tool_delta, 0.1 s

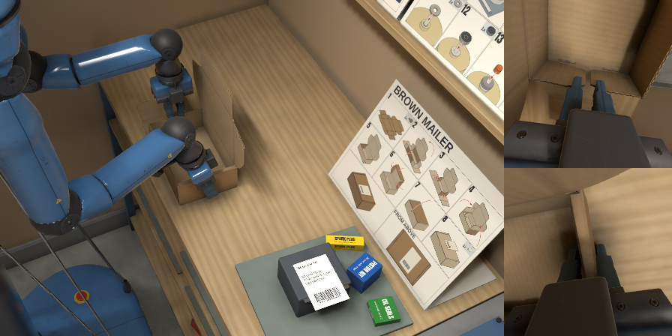R -97 1234 1020, 25 96 11, 41 0 -91, 24. L -190 1182 1224, 1 100 1, -91 1 -41, 19. Base. Camera 1255, 0 75 66, 100 -1 0

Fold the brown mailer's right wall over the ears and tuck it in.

R501504502500500500492 L500501508499500500502 B500500500
